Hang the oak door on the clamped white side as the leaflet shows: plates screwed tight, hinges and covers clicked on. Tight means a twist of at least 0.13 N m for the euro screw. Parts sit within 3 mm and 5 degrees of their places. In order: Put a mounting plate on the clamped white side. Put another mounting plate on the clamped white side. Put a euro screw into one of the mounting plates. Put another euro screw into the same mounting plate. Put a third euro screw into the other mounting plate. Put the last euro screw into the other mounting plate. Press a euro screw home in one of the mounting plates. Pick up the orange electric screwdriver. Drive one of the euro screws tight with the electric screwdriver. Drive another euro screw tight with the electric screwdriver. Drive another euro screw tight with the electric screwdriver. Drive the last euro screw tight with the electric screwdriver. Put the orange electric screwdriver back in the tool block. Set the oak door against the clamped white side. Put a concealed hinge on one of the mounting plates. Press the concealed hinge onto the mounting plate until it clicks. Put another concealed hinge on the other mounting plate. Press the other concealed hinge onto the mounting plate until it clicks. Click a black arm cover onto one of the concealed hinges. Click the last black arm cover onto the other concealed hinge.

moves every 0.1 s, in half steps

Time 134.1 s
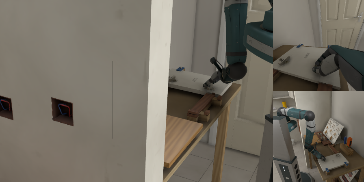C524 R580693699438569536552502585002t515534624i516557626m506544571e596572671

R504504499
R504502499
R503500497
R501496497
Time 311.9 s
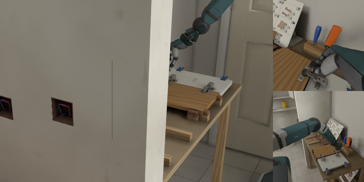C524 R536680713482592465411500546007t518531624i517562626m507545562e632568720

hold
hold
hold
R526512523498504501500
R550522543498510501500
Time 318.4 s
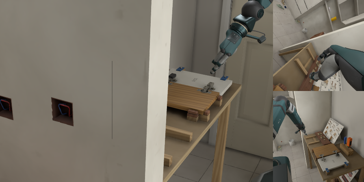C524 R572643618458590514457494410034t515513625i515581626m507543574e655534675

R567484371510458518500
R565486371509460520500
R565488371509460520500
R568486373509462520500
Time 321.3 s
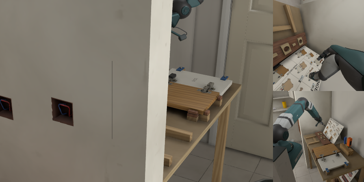C524 R496636632438572532456502410034t515513625i515581626m507543574e605543668

B510499482
R504498499
R504498499
hold
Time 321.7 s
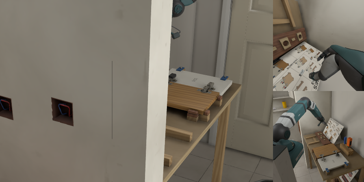C524 R492636636439572533454502411034t515513625i515581626m507543574e602543669

hold
hold
R500502500
R502508499e500508500
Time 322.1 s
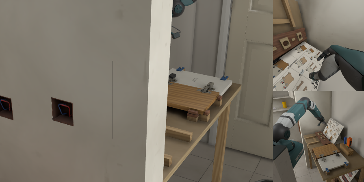C524 R492636636439572533454502411034t515513625i515581626m507543574e602543669

R500520500e500520500
R498532501e500532500
R498540501e500540500
R500548500e500546500
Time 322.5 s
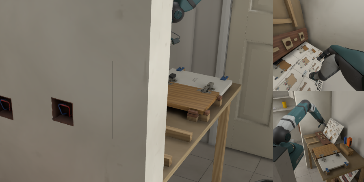C524 R492643637439572533454502411034t515513625i515581626m507543574e602549669

R501550497e499548498
R501546497e499544498
R500538500e500538500
R500538500e500538500
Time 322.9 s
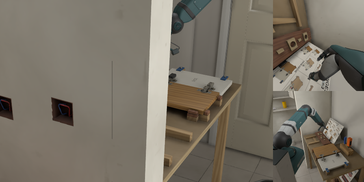C524 R492653636439572533454502411034t515513625i515581626m507543574e602559669

R500538500e500538500
R502538499e500538500
R500540500e500540500
R500540500e500540500
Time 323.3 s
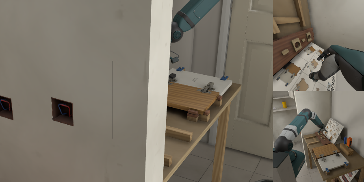C524 R492660636439572533454502411034t515513625i515581626m507543574e602567669

R500538500e500538500
R500536500e500536500
R500534500e500536500
R500538500e500538500
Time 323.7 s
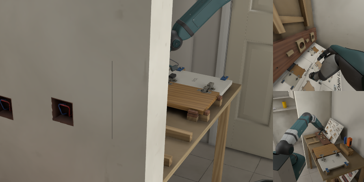C524 R492669636439572533454502411034t515513625i515581626m507543574e602575669

R501538502e500538500
R500536500e500536500
R500534500e500536500
R500536500e500536500
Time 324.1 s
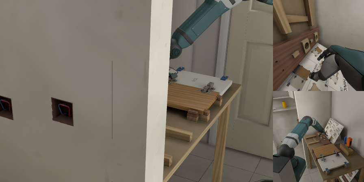C524 R492676636439572533454502411034t515513625i515581626m507543574e602583669

R500536500e500536500
R500534500e500536500
R500532500e503534501
R500526500e503530501
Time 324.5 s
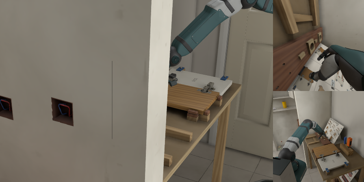C524 R492683636439572533454502411034t515513625i515581626m507543574e602591669

R500514500e503518501
hold
hold
hold
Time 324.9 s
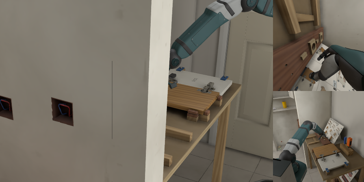C524 R492686636439572533454502411034t515513625i515581626m507543574e602593669

hold
hold
R500512500
R497524499
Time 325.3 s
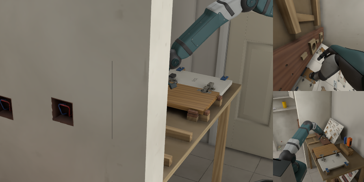C524 R492687636439572533454502411034t515513625i515581626m507543574e602594669

R497522499
R497514499
R500506500
hold
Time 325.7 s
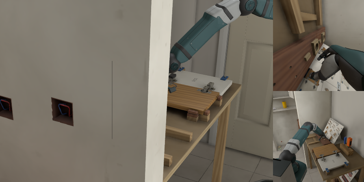C524 R492690636439572533454502411034t515513625i515581626m507543574e601596669

hold
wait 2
R487510513498502501500
R476522523499506503500
R469530529499506503500
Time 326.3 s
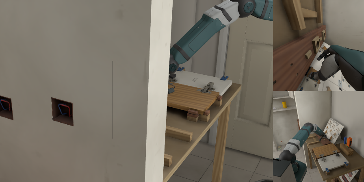C524 R489692639439572534452501412034t515513625i515581626m507543574e600599670

R471528526497506503500
R477524520
R483522512498504501500
R489518506
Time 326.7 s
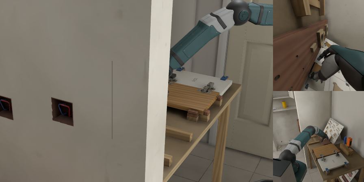C524 R485697643440572535449499414034t515513625i515581626m507543574e598608672

R493514504
R495510504
R497506503
R498504501
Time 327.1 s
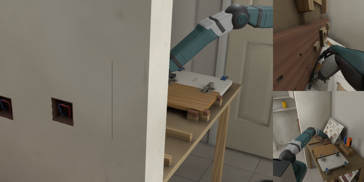C524 R483700644440572535448499414034t515513625i515581626m507543574e597611672

hold
hold
hold
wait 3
R501502502506496504500t500505500i500495500
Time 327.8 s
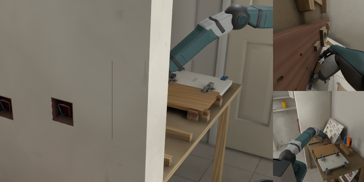C524 R483700643440572535448499414034t515513625i515581626m507543574e597611672

R501504502511492507500
R501502502508494506500t500505500i500495500
Rt500505500i500494500
R500500500t500504500i500494500
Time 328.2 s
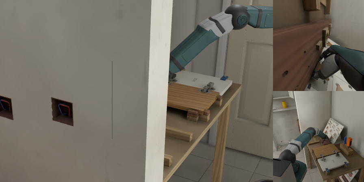C524 R483701644436568536452501412025t515519625i515575626m507543574e597611672

Rt500505500i500494500
Rt500502499i500497499
Rt500506499i500495499m500500498
Rm500500497
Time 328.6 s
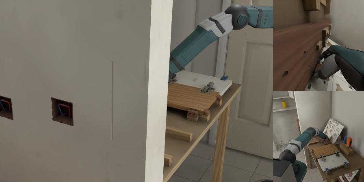C524 R483701644436568536452501412023t515520625i515572625m507543573e597611672

Rt500507499i500494499m500500497
Ri501493499m500500497
Rt500505499i501494499m500500497
Ri501495499
